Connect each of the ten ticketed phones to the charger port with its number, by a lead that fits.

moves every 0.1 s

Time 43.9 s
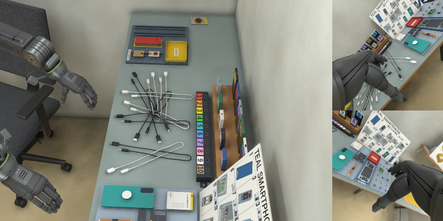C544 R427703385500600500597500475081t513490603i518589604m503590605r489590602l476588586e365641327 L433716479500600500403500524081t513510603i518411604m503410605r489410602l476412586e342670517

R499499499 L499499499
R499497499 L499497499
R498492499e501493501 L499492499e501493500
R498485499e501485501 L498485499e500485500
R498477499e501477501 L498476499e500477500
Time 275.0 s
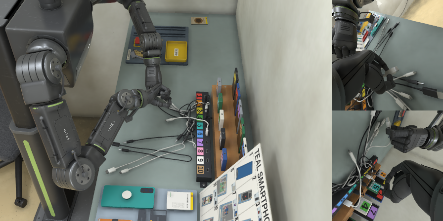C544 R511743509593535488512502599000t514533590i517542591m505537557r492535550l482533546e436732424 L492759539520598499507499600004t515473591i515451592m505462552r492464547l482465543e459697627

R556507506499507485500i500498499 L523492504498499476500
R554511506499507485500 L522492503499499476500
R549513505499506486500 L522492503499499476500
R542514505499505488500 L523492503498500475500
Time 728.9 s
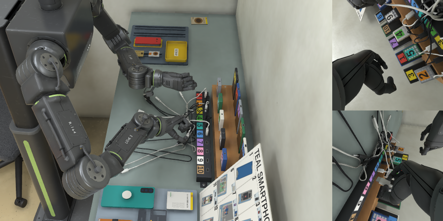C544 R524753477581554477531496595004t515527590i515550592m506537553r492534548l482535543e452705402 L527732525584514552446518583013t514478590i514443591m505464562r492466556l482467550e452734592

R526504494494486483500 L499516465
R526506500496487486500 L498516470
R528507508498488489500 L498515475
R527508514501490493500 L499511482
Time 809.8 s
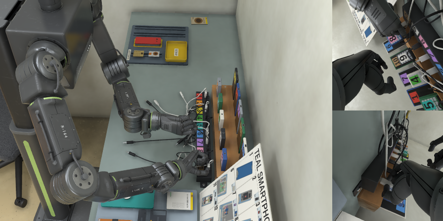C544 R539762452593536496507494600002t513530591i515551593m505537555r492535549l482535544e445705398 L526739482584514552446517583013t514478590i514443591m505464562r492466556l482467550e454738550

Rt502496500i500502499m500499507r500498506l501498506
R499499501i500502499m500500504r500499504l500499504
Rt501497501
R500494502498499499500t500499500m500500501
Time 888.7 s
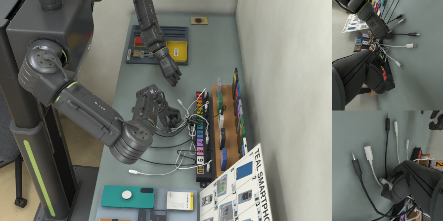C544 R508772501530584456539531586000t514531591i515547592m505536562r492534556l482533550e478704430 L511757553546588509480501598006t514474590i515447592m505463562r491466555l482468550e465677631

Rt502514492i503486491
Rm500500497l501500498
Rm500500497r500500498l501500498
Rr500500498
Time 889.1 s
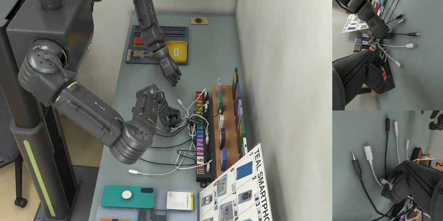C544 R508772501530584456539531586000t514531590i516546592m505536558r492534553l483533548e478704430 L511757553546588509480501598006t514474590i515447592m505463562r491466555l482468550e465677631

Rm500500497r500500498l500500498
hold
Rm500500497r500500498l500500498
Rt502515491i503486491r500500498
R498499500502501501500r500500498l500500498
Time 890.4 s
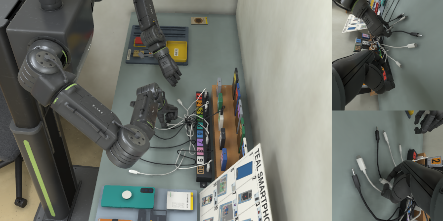C544 R504769505517593467544523587000t515531591i516546592m505538553r491535547l482535542e476705427 L511757553546588509480501598006t514474590i515447592m505463562r491466555l482468550e465677631

R485496511509505504500
R478497516512506503500e492510499
R471497523515508503500
R465497528517509503500
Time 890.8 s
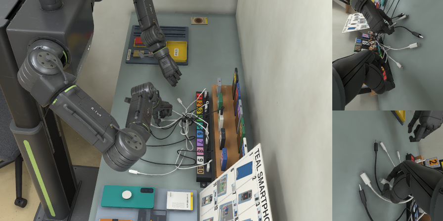C544 R497768511510597480550512586000t514532590i516546592m505538553r491535547l482535542e474708426 L511757553546588509480501598006t514474590i515447592m505463562r491466555l482468550e465677631

R463498529516509503500
R465499527514507503500
R467500526510505503500
R466500527508502504500
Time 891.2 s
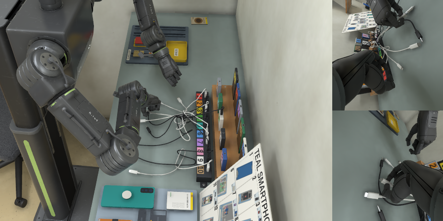C544 R487768519506600493556503583000t514532590i516546592m505538553r491535547l482535542e468716428 L511757553546588509480501598006t514474590i515447592m505463562r491466555l482468550e465677631

R461501531506500504500
R456501536505498505500e493519527
R455502537504497505500e494518530
R459501534504497505500
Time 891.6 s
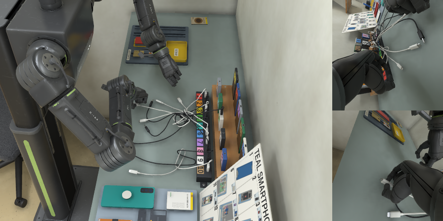C544 R472769532500600499555501583000t514532590i516546592m505538553r491535547l482535542e465723436 L511757553546588509480501598006t514474590i515447592m505463562r491466555l482468550e465677631

R468501525
R481500514502498502500
hold
hold
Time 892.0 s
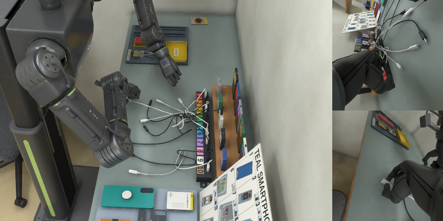C544 R466769537497600501554500584000t514532590i516546592m505538553r491535547l482535542e464726441 L511757553546588509480501598006t514474590i515447592m505463562r491466555l482468550e465677630

R499500499
hold
hold
hold
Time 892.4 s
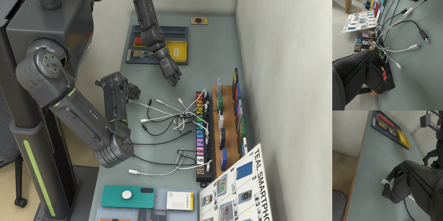C544 R466769537497600501553500585000t514532590i516546592m505538553r491535547l482535542e464726441 L511757553546588509480501598006t514474590i515447592m505463562r491466555l482468550e465677630

hold
hold
hold
hold
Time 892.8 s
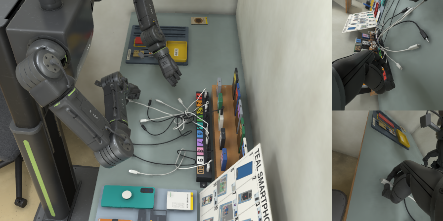C544 R466769537497600501553500585000t514532590i516546592m505538553r491535547l482535542e464726441 L511757553546588509480501598006t514474590i515447592m505463562r491466555l482468550e465677630

hold
hold
hold
hold
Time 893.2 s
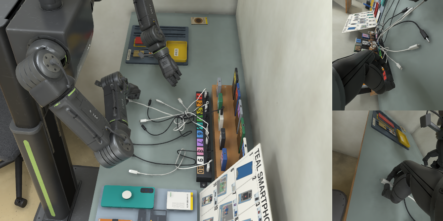C544 R466769537497600501553500585000t514532590i516546592m505538553r491535547l482535542e464726441 L511757553546588509480501598006t514474590i515447592m505463562r491466555l482468550e465677630

Rt504515491r500501500
hold
hold
hold
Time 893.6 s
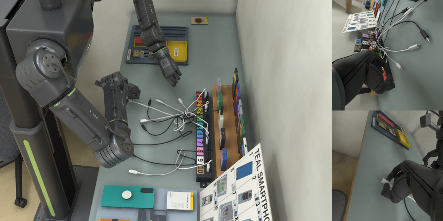C544 R466769537497600501553500585000t515532590i516546592m505538553r491536547l482535542e464726441 L511757553546588509480501598006t514474590i515447592m505463562r491466555l482468550e465677630

hold
hold
R495500503501500501500
R491501508502499502500
R486502514503498504500
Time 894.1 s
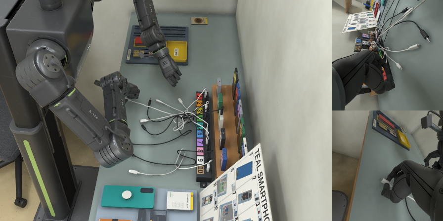C544 R464769539496600502553500585000t515532590i516546592m505538553r491536547l482535542e463726442 L511757553546588509480501598006t514474590i515447592m505463562r491466555l482468550e465677630

R483503517503497505500
R482504518504496506500
R484506517504497506500
R490508511503498505500
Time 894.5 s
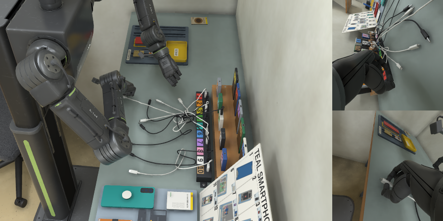C544 R459771545489599506550500587000t515532590i516546592m505538553r491536547l482535542e462728446 L511757553546588509480501598006t514474590i515447592m505463562r491466555l482468550e465677630

R496510503503499504500
R500510498502499503500
R501509496t502511494i502489493
R501506497501500501500t501504498i501496498
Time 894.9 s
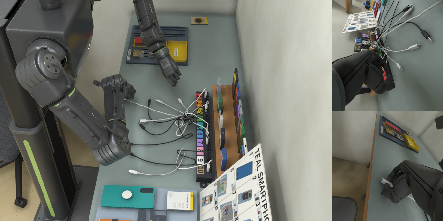C544 R459774545486599508549500587000t515532590i516546592m505538553r491536547l482535542e461729446 L511757553546588509480501598006t514474590i515447592m505463562r491466555l482468550e465677630

Rt500499500i500501500
Rt500499500
Rt500498500i500502500
Rt500498500i500502500
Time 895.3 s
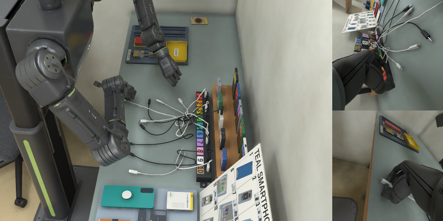C544 R459775545485599508549500587001t515530590i516548592m505538553r491536547l482535542e461729445 L511757553546588509480501598006t514474590i515447592m505463562r491466555l482468550e465677630

Rt500494500i499506500m500500501r500499501l500500501
Rt500494500i499506500m500499505r500499504l501498502
Rt500496500m500499506r500499503l500499503
Rm500499506r500499506l500499505
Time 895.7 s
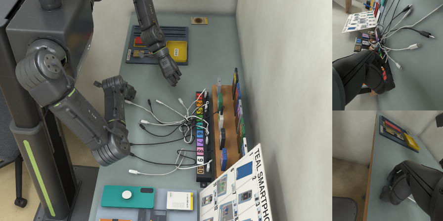C544 R459775545485599508549500587008t515525590i515554592m505536557r491535550l482534544e461729445 L511757553546588509480501598006t514474590i515447592m505463562r491466555l482468550e465677630

R499498499m500500505l500499504
R499493499
R500486497r500500502l501499502
R503478493e511491494
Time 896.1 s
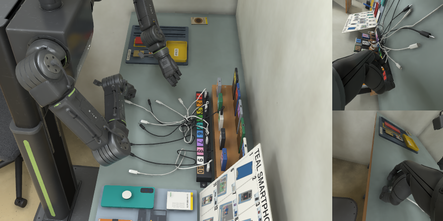C544 R459773544485599508549500587009t515524590i515555592m505536562r492534554l482533548e461729445 L511757553546588509480501598006t514474590i515447592m505463562r491466555l482468550e465677630

R506474486500500501500
R513474473501501502500l500501501
R519477461501502503500
R523480452502502503500
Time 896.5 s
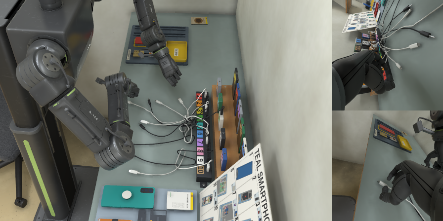C544 R464764536483598509550500586009t515524590i515555592m505536562r492534555l482533550e465724438 L511757553546588509480501598006t514474590i515447592m505463562r491466555l482468550e465677630

R525482448502502503500
R525483447502502503500
R525484447502502503500e497464449
R525484448501502503500
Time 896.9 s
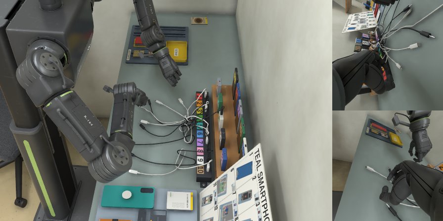C544 R472759519481597512552500585009t515524590i515555592m505536562r492534555l482533550e464714420 L511757553546588509480501598006t514474590i515447592m505463562r491466555l482468550e465677630

R524485452501502503500
R516488466
R508493481501501501500
hold
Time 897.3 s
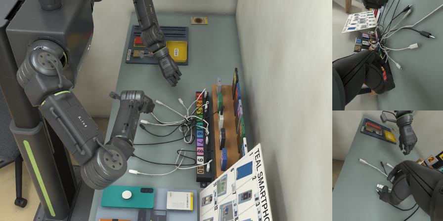C544 R477755508479597513554500584009t515524590i515555592m505536562r492534555l482533550e462705409 L511757553546588509480500598006t514474590i515447592m505463562r491466555l482468550e465677631

hold
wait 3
R499500500
R499501500
hold
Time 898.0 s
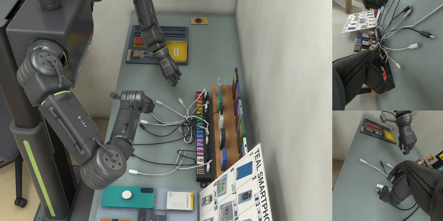C544 R478755508479597514554500584009t515524590i515555592m505536562r492534555l482533550e462705409 L511757553546588509480500598006t514474590i515447592m505463562r491466555l482468550e465677631

hold
hold
R499498493500496501500 L505490499501500495500
R500497486501491503500t500499500 L511480499502501491500
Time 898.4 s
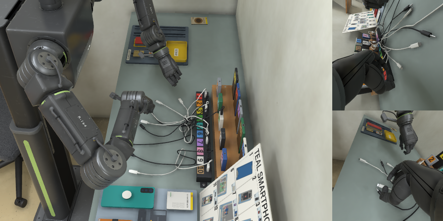C544 R478755507478597513552501585009t515524590i515555592m505536562r492534555l482533550e462704409 L512756553548587509480501598006t514474590i515447592m505463562r491466555l482468550e465677631

R501497477501486504500 L518469498503501485500
R502500472502483505500 L523462497503501481500
R503505469502480506500 L527460497503501478500
R503512468502479507500 L528461497503502477500
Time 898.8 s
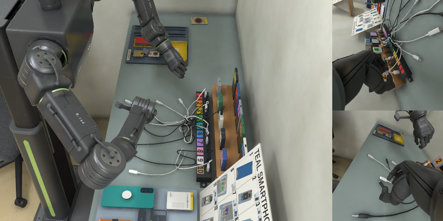C544 R478756498470595509534501594010t515524590i515555592m505536562r492534555l482533550e463696404 L520744552565575511482501598006t514474590i515447592m505463562r491466555l482468550e464676632

R504519467502479507500 L529465497504502477500
R503525469502480506500 L529468497504501477500
R502528472503482505500 L529472496504501477500
R501527477502485504500 L529476497503501476500e509504494
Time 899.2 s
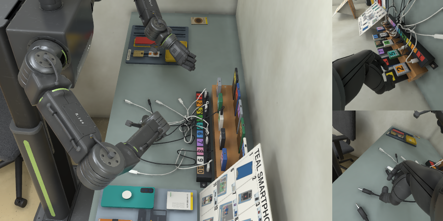C544 R479764488462592504513501599010t515524590i515555592m505536562r492534555l482533550e462696403 L531733552582556513484501599006t514474590i515447592m505463562r491466555l482468550e464676631

R500519485502490503500 L529480497503502476500e510506493
L529485498503502476500
R499503498 L529489497504502477500
L528493497504501478500
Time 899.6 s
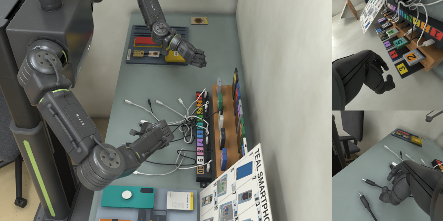C544 R480768485460591503507500600010t515524590i515555592m505536562r492534555l482533550e462698404 L542728551594532513486501599006t514474590i515447592m505463562r491466555l482468550e467679629

L525496497503501480500
L520498497503501483500
L512499498502501489500
L505500499
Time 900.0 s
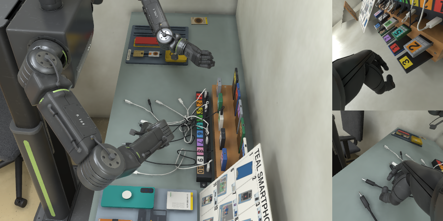C544 R480768485460591503507500600010t515524590i515555592m505536562r492534555l482533550e462698404 L548727550598516513487500599006t514474590i515447592m505463562r491466555l482468550e470683626

hold
hold
hold
R489501500t500501500
R479503500499499500500i500499499e496498496
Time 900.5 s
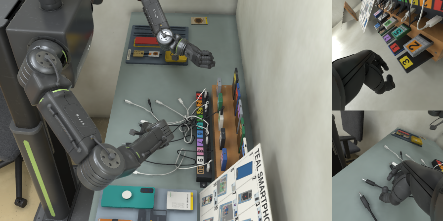C544 R479768486460592503507500600010t515524590i515555592m505536562r492534555l482533550e461698404 L548727550598514513487500599006t514474590i515447592m505463562r491466555l482468550e471684626

R473509500e494501496 L499499500
R475513500t500501500e495503498
R483516500
R490515500
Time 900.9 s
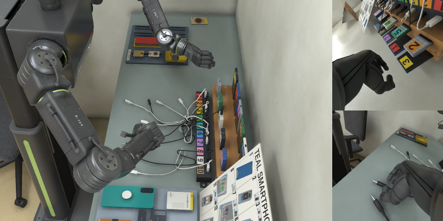C544 R471771485460592502506501600008t515525590i515554591m505536562r492534555l482533550e460699403 L548727550598514513487500599006t514474590i515447592m505463562r491466555l482468550e471684626

R496513500
R499510500
hold
hold
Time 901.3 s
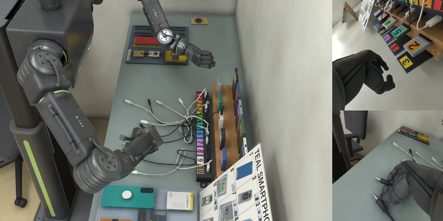C544 R471775485460591502506501600008t515525590i515554591m505536562r492534555l482533550e459700404 L549727550598514513487500599006t514474590i515447592m505463562r491466555l482468550e471683626

hold
R499501500t499504500i500496500
Ri500496501
Ri500496501
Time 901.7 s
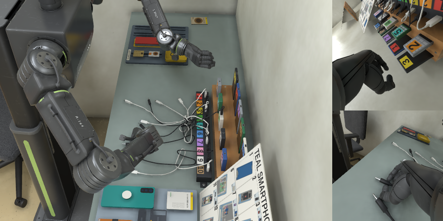C544 R471775486460592502506501600005t515527590i515551591m505536562r492534555l482533550e459700404 L548727550598514513487500599006t514474590i515447592m505463562r491466555l482468550e471684626

Ri500496501
Ri501495500
Rt500502500
Rt500499500i500499500
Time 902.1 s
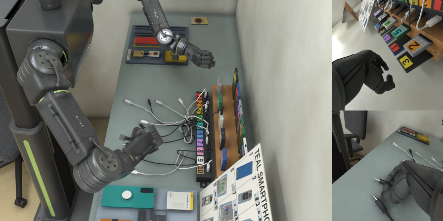C544 R471775486460592502506501600001t515529590i516547592m506536562r492534555l482533550e459700404 L548727550598514513487500599006t514474590i515447592m505463562r491466555l482468550e471684626

Rt500501499i500498499l500500499
Rt500503498i500496497m500500497r500500497l500500498
Ri501496498l501500498
Rt501505499l501500498
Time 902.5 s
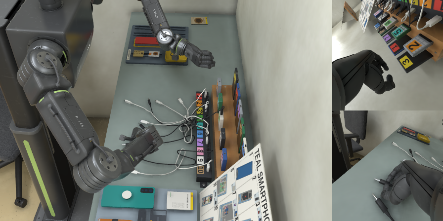C544 R471775486460592502506501600000t515529589i516547591m506537560r492534553l482533548e459701404 L548727550598514513487500599006t514474590i515447592m505463562r491466555l482468550e471684626

Rm500500497r500500498l501501498
Rr500500498
Rt500504499i500496499m500500497r500500498l500500498
hold
